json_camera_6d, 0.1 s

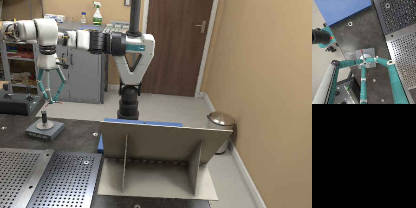R -438 -17 1077, -11 89 45, -76 22 -62, 14, tips 0 -10 197, 14 6 198, -14 6 199. Base. Camera 680, 11 -89 -45
{"arm": {"position": [-0.438, -0.017, 1.077], "rotation": [0.646, 0.404, -0.648, -0.756, 0.217, -0.618], "gripper": 0.014, "thumb": [0.000, -0.010, 0.197], "index": [0.014, 0.006, 0.198], "middle": [-0.014, 0.006, 0.199]}, "base": [0.000, 0.000, 0.000]}

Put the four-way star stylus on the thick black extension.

{"arm": {"position": [-0.471, -0.014, 1.081], "rotation": [0.574, 0.425, -0.700, -0.811, 0.172, -0.559], "gripper": 0.000, "thumb": [0.000, -0.007, 0.196], "index": [0.000, 0.002, 0.194], "middle": [0.000, 0.002, 0.194]}, "base": [0.000, 0.000, 0.000]}
